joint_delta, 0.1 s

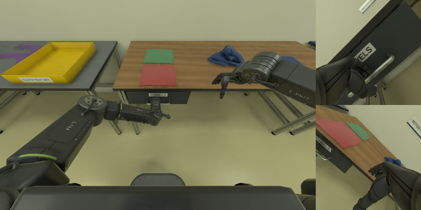R joints 93 73 -87 120 -115 69 -129, 504 -291 916, 0 0 -100, 100 0 0, 81, tips 13 -10 103, 18 89 104, 3 90 105, -11 90 102, -24 88 86. L joints 70 12 -117 82 -3 -69 117, 598 -1 681, 50 0 -86, -86 1 -50, 33, tips 12 -16 104, 18 -62 105, 3 -62 105, -10 -63 102, -23 -64 91. Torso joints 606. Base. Head 0 52. Camera 129 -2 1269, 62 0 -79, 0 -100 0

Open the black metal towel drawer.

L500501500502500499500493t500496500i500505500m500504500r500505500l500506500 B500500500 E500500
